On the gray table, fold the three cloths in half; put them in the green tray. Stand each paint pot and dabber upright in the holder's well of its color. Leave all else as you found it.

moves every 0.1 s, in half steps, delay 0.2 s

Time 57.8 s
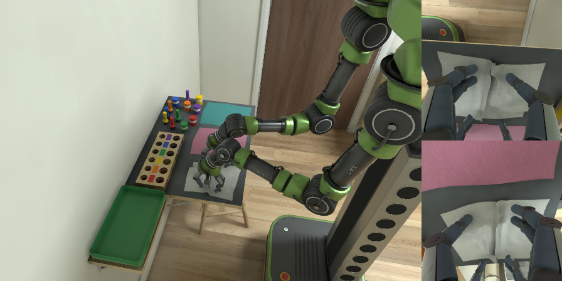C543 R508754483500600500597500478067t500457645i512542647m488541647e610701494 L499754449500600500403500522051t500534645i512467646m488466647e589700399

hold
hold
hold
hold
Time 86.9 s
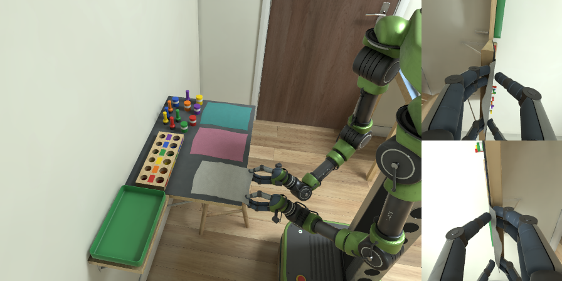C543 R546762474402500520500600500000t500491646i512509647m488509647e661732503 L539762439402500519500400500007t500513645i512490647m488487646e635732370

Rt500506500i500494500m500494500 Lt500496500i500505500m500504500
Ri500493499m500493499 Lt500496500i500505500m500504500
Rt500514493i500489495m500489495 Lt500496500i500505500m500504500
Rt500526485i500479489m500479489 Lt500495500m500504500
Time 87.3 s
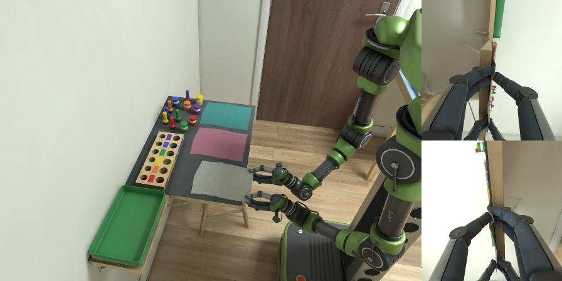C543 R547761474402500520500600500000t500493647i512507648m488507648e661732503 L540762439402500519500400500000t500509645i512495647m488491646e635732369

Rt500534477i500472484m500472484 Lt500494500m500505500
R502496498500500498500i500472484 L502496498500500498500t500498499m500505500
R507490497499498496500t500531478m500474485 L507490497499500496500m500506500
R515482497498498491500t500531479 L515482497498500491500t500489495i500510496m500507497
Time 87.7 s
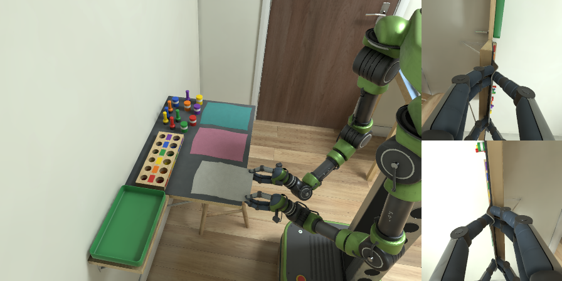C543 R547761474402500520500600500000t500496646i512506648m488504647e661732503 L540761439402500519500400500000t500508647i512495648m488494647e635732369

R521472497497500485500 L521472497497500485500t500478489i500518491m500514492
R525464498496500481500 L524464495497500479500t500468480i500525485m500521486
R528454496495500476500 L526456494496500474500t500468479i500526484m500523486
R526450496496500472500 L526450494496500472500m500522487
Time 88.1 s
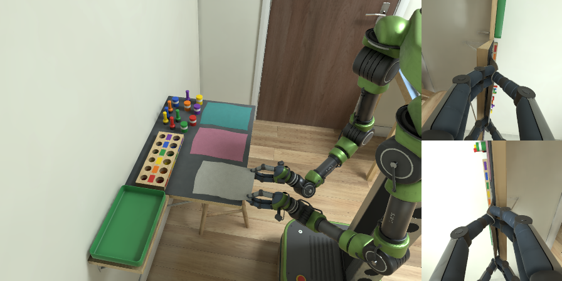C543 R549758473402508519508600498000t500496646i512505648m488504647e666730508 L542758439402508519492400502000t500507646i512496648m488497647e638730363

R523450497495500470500 L522448493494500472500
R519452498495500470500 L517450496494500472500
R516454500495500470500 L515454495494500472500
R513454499494500472500 L513454497494500472500
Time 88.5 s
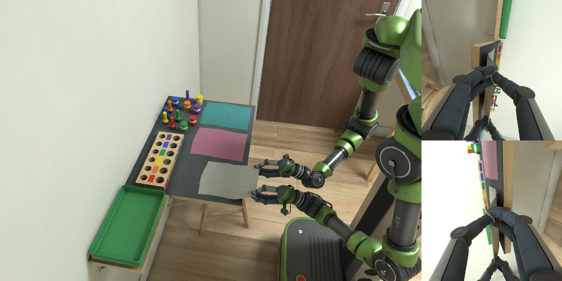C543 R552751473404522519521598496000t500496646i512505648m488504647e670728514 L546751438404522519478402504000t500506646i512496648m488497646e640728356

R513454499494500472500 L511454496495500470500
R511454498495500470500 L509454496495500470500
R508452500495500470500 L509454498495500470500
R506454501494500472500 L507456497494500472500
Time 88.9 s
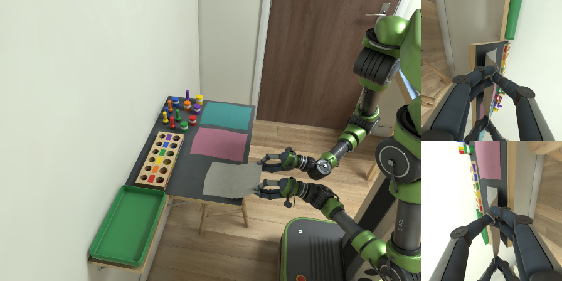C543 R555744472410540518539592492000t500496646i512505648m488504647e674725519 L548744438410540518461408507000t500506646i512497648m488497646e641725349

R504458501496500474500 L505458497496500474500
R504466501497500479500 L502464498496500481500
R502472500497500485500 L500472498495500485500
R502482500498500489500 L500482498496500489500
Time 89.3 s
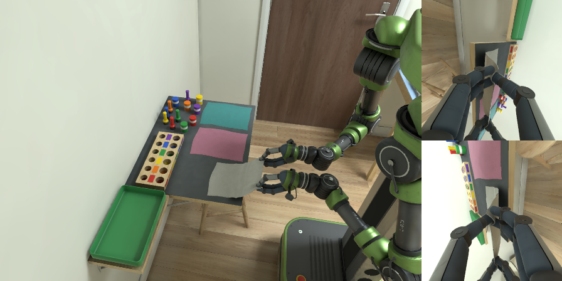C543 R556738472416552516551585490000t500496646i512505648m488504647e675725520 L549738438416552517449415510000t500506646i512497648m488497646e642725349

L500490498
hold
hold
hold
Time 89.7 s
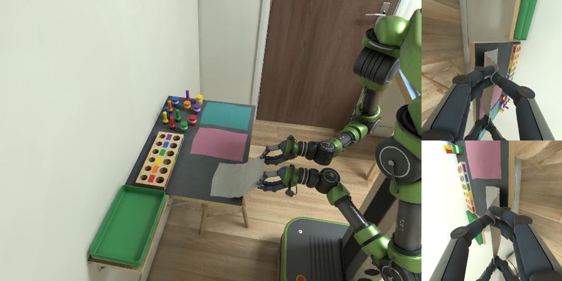C543 R556735472419557515556582489000t500496646i512505648m488504647e674725519 L549735438420557516444418511000t500506646i512497648m488497646e642725350

hold
hold
hold
hold
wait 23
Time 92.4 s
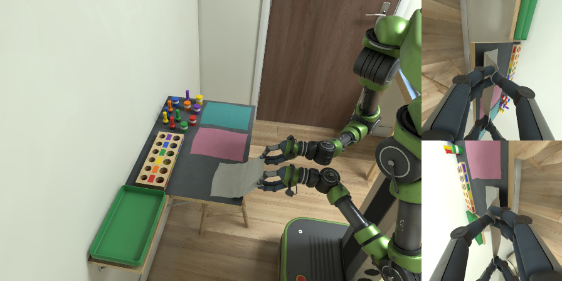C543 R556735472420557516556582489000t500496646i512505648m488504647e674725519 L549735438420558516444418511000t500506646i512497648m488497646e642725350

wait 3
R504494501499500496500 L504494499499500496500
R506488501498502491500 L509490498500498492500
R510482502497502487500 L513482497497498487500
R512478501496502483500 L517480496496498483500
R514476501496500481500 L520476494496500481500
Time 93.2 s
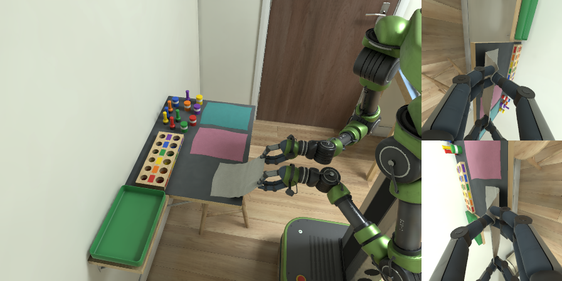C543 R556734472421560515558580489000t500496646i512505648m488504647e674726518 L550734438421560516442420511000t500506646i512497648m488497646e641725350

R512478501497500479500 L519478496497500479500
R506486501498500481500 L509486498496500481500
R495494503498500481500 L494494501496500483500
R482500506497500479500 L479502503495500478500
